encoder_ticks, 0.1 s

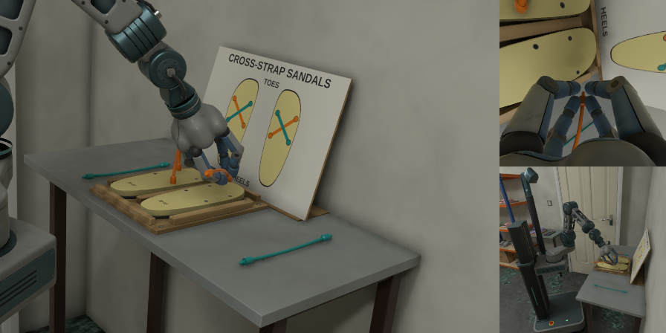R joints -30 81 10 128 -9 8 41, 528 -227 96, 48 -33 -81, -6 -94 35, 16, tips 0 -18 158, 18 0 158, 0 17 159, -17 0 159. Torso joints 531. Base. Camera -614 -606 490, 92 26 -30, 30 -95 10
1705,2966,2161,3499,1945,2139,2520,16,0,-18,158,18,0,158,0,17,159,-17,0,159,531,0,0,2048

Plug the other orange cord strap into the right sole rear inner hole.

1692,2957,2136,3518,1944,2152,2318,1,0,-18,158,18,0,158,0,4,152,-4,0,152,531,0,0,2048
